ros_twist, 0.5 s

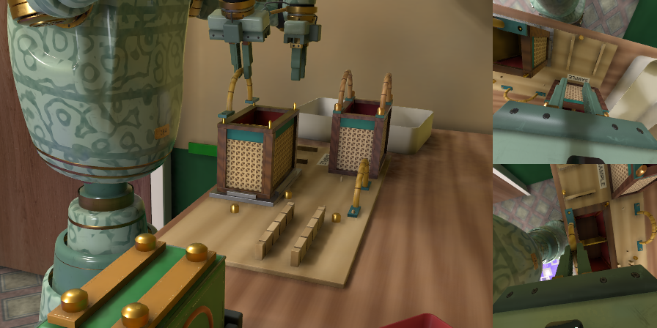R 316 49 241, 0 28 -96, 100 6 1, 10. L 373 242 216, 0 0 -100, -5 100 0, 30. Base. Camera 753 -988 406, -36 88 -31, 92 39 3

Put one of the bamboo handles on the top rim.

right_twist: {linear: {x: 0.001, y: -0.001, z: -0.023}, angular: {x: 0.00, y: 0.00, z: 0.00}}
right_gripper: {position: 0.000}
left_twist: {linear: {x: 0.000, y: 0.000, z: 0.000}, angular: {x: 0.00, y: 0.00, z: 0.00}}
left_gripper: {position: 0.030}
cmd_vel: {linear: {x: 0.000, y: 0.000}, angular: {z: 0.000}}
